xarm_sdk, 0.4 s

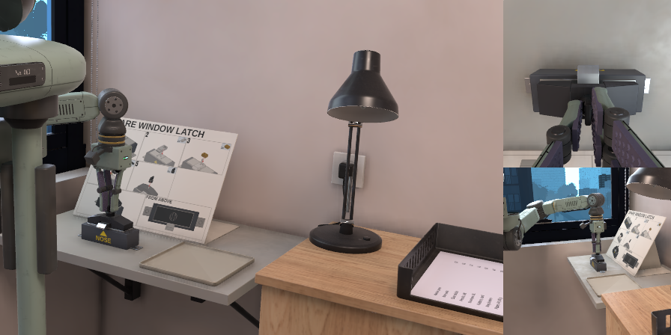R 662 -26 898, 0 0 -100, 25 97 0, 9. Camera -806 -669 1347, 96 20 -21, 21 -98 6
arm.set_servo_cartesian([662.5, -26.2, 898.3, 179.9, 0.1, 165.4])
arm.set_gripper_position(64)

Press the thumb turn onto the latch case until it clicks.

arm.set_servo_cartesian([662.7, -25.9, 902.3, 180.0, 0.0, 165.4])
arm.set_gripper_position(424)
